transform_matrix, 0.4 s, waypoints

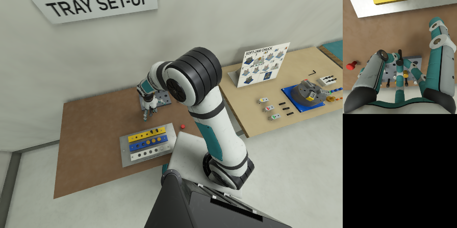R 316 454 122, 1 0 -100, 45 89 0, 12, tips 0 -14 145, 92 -30 144, 8 11 146, -8 12 146, -94 -30 143. Base. Head 18 66. Camera -2 208 875, 39 12 -91, 30 -95 0
matrix: -0.891 0.454 0.005 0.316 0.454 0.891 -0.002 0.454 -0.006 0.000 -1.000 0.122; gripper: 0.012; thumb: 0.000 -0.014 0.145; index: 0.092 -0.030 0.144; middle: 0.008 0.011 0.146; ring: -0.008 0.012 0.146; little: -0.094 -0.030 0.143
base: 0.000 0.000 0.000
head: 0.307 1.147

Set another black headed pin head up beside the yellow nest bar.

matrix: -0.950 0.311 0.000 0.213 0.311 0.950 -0.006 0.448 -0.002 -0.005 -1.000 0.120; gripper: 0.000; thumb: 0.000 0.003 0.135; index: 0.090 -0.029 0.145; middle: -0.002 -0.002 0.136; ring: 0.002 -0.001 0.136; little: -0.090 -0.029 0.145
